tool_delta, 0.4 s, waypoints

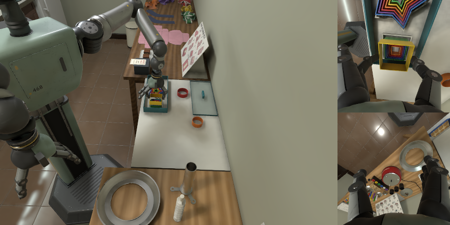R -310 540 288, 0 100 0, 62 0 79, 126, tips 0 -75 145, 23 74 147, 0 74 147, -23 74 147. L -42 812 952, -4 100 -1, 100 4 0, 71, tips 0 48 145, 23 -97 134, 0 -40 146, -23 -93 137. Base. Camera 896, 3 70 71, 100 -5 0

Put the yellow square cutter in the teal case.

R500500500500500500500 L502501517499500500485t500497500i500500500m500504500r500500500 B500500500
